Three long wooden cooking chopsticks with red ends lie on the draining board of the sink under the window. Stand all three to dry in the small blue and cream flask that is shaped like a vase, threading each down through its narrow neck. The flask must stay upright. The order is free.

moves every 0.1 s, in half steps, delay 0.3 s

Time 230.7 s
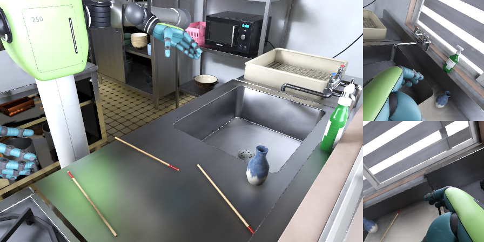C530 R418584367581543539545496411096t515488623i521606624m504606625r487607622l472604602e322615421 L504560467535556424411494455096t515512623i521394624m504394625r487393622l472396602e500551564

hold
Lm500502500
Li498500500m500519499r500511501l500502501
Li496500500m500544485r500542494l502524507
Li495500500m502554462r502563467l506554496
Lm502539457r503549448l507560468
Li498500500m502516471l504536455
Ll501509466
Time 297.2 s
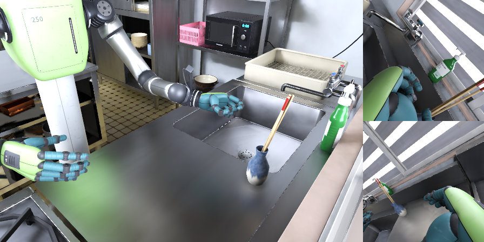C530 R437593376570528566568500427096t515488623i521606624m504606625r487607622l472604602e336616421 L546601441551514415415499448022t517478607i517428607m506456574r490460566l478461560e463615540

hold
hold
hold
hold
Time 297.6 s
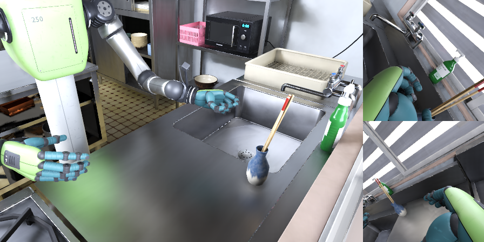C530 R437593376570528566568500427096t515488623i521606624m504606625r487607622l472604602e336616421 L544599443551514415415499448022t517478607i517428607m506456574r490460566l478461560e462616543

hold
hold
hold
hold
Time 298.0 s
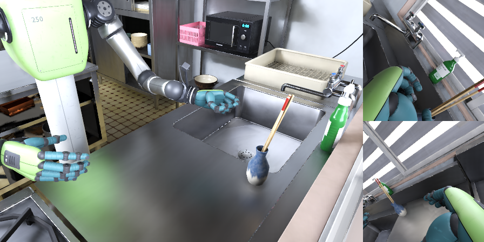C530 R437593376570528566568500427096t515488623i521606624m504606625r487607622l472604602e336616421 L544599443551514415415499448022t517478607i517428607m506456574r490460566l478461560e462616543

hold
hold
hold
hold
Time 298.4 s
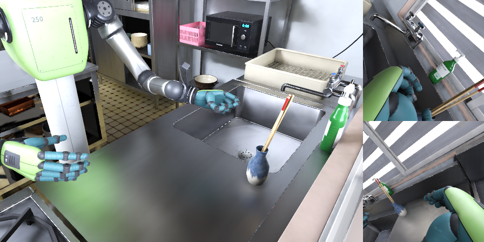C530 R437593376570528566568500427096t515488623i521606624m504606625r487607622l472604602e336616421 L544599443551514415415499448022t517478607i517428607m506456574r490460566l478461560e462616543

done
